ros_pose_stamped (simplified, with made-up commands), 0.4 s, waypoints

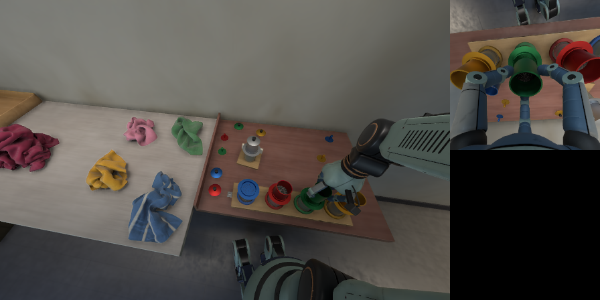R 204 -127 954, 0 0 -100, 76 65 0, 46, tips 0 -30 146, 28 16 146, -28 16 146. Base. Camera 51 203 1426, 60 -6 -80, -10 -100 0
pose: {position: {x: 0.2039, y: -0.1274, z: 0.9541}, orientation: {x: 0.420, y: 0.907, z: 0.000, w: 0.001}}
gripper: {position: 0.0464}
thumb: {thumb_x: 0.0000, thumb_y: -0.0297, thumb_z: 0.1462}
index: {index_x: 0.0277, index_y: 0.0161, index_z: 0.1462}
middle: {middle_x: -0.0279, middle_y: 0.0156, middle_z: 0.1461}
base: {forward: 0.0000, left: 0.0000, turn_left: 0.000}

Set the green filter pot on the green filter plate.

pose: {position: {x: 0.2034, y: -0.1272, z: 0.9495}, orientation: {x: 0.420, y: 0.907, z: 0.000, w: -0.001}}
gripper: {position: 0.0315}
thumb: {thumb_x: 0.0000, thumb_y: -0.0214, thumb_z: 0.1435}
index: {index_x: 0.0169, index_y: 0.0098, index_z: 0.1428}
middle: {middle_x: -0.0174, middle_y: 0.0100, middle_z: 0.1428}
